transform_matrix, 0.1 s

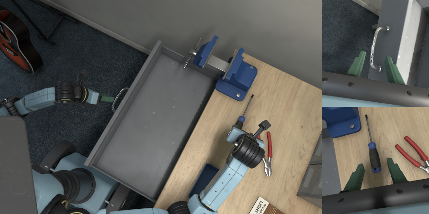R 547 -574 984, 48 1 -88, 0 -100 -1, 51. L 449 -23 832, 40 -48 -78, -3 -86 51, 44. Camera 270 -385 1951, 22 12 -97, 48 -88 0
right matrix: 0.876 -0.003 0.482 0.547 -0.008 -1.000 0.008 -0.574 0.482 -0.010 -0.876 0.984; gripper: 0.051
left matrix: 0.917 -0.025 0.398 0.449 0.185 -0.858 -0.480 -0.023 0.354 0.514 -0.782 0.832; gripper: 0.044

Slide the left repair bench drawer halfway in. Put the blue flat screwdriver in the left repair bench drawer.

right matrix: 0.880 -0.004 0.474 0.549 -0.004 -1.000 -0.002 -0.575 0.474 0.000 -0.880 0.981
left matrix: 0.919 -0.012 0.393 0.449 0.192 -0.860 -0.474 -0.024 0.343 0.511 -0.788 0.828
